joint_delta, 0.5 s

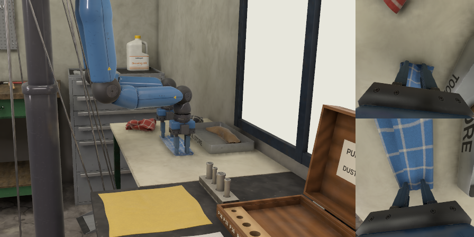R joints -18 -2 90 0 -88 110, 401 -111 816, 0 -1 -100, 100 -2 0, 31. L joints -14 -2 90 0 -88 -77, 407 132 816, 0 0 -100, 100 -2 0, 31. Torso joints 786. Base. Camera -31 -1522 1289, 27 93 -23, 96 -28 1

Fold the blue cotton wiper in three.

R500500498500502500495 L500499500500501500495 B500500500
